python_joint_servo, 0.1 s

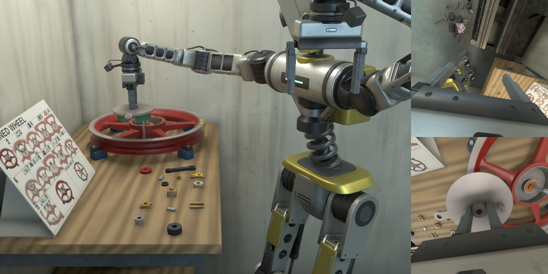R joints 69 78 -52 82 -97 106 31, 403 -526 212, 0 0 -100, -50 -86 0, 32. L joints 161 60 -126 95 -56 115 -85, 341 350 433, 0 0 -100, 89 -46 0, 110. Torso joints 466. Base. Camera 930 961 616, -46 -83 -32, -87 49 -1
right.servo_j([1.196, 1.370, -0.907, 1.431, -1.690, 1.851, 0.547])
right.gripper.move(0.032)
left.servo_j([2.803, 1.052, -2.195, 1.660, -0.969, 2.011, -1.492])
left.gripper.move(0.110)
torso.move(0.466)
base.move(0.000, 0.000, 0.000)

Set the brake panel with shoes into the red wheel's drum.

right.servo_j([1.206, 1.455, -0.884, 1.370, -1.683, 1.878, 0.413])
right.gripper.move(0.000)
left.servo_j([2.804, 1.055, -2.196, 1.662, -0.971, 2.011, -1.492])
